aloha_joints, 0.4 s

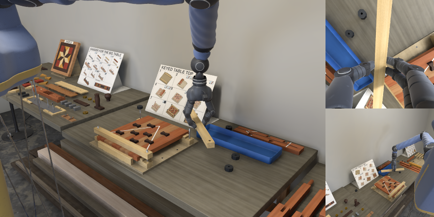R joints 68 90 -98 104 -60 -8 -15, 460 -728 150, 0 -1 -100, -46 89 -1, 23, tips 0 -22 176, 15 23 178, -15 23 178. Torso joints 899. Base. Camera -776 -992 724, 88 31 -37, 32 -95 -2
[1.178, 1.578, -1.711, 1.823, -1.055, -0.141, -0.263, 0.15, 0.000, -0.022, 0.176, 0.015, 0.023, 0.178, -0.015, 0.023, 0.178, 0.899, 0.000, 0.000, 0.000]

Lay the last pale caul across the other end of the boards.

[1.349, 1.439, -1.857, 1.887, -1.098, -0.188, -0.367, 0.06, 0.000, 0.006, 0.162, 0.015, 0.000, 0.169, -0.015, 0.000, 0.169, 0.899, 0.000, 0.000, 0.000]
